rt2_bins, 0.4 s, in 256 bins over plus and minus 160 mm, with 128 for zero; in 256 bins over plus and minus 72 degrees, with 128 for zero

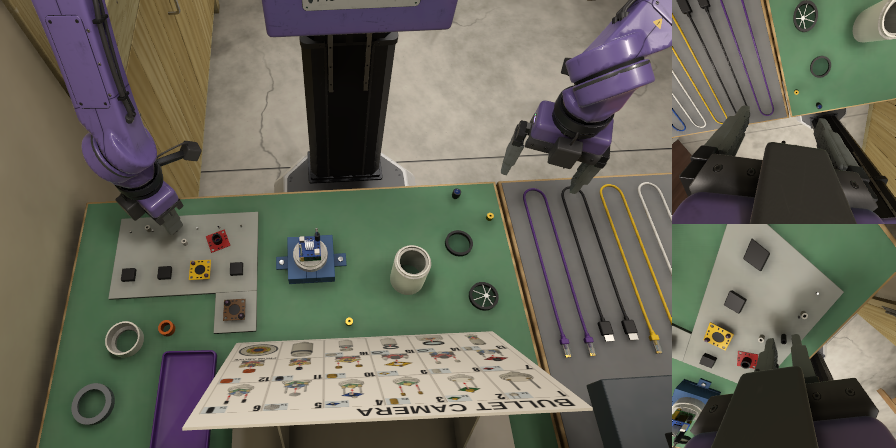R 415 -356 46, 0 0 -100, -71 -70 0, 23. L 440 252 174, 0 0 -100, -39 -92 0, 94. Base. Camera 833 -86 796, -46 3 -89, 6 100 0

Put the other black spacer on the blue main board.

0 129 128 119 128 128 128 193 128 128 128 128 128 128 0 128 128 128
